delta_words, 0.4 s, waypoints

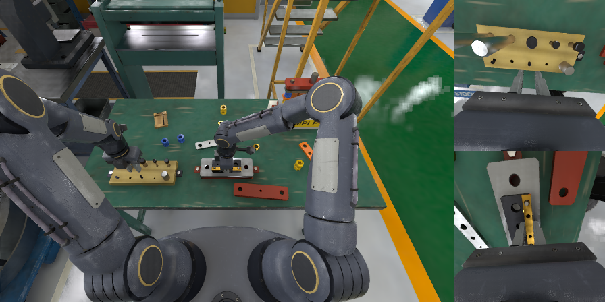R -1 705 388, 0 100 0, 0 0 -100, 16. L -360 656 356, 0 100 0, 100 0 0, 24. Base. Head 0 56. Camera 764, 0 83 56, 100 0 0

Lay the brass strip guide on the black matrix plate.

R down 1 tipaway 0 open 15 L right 0 tipaway 0 B499500500
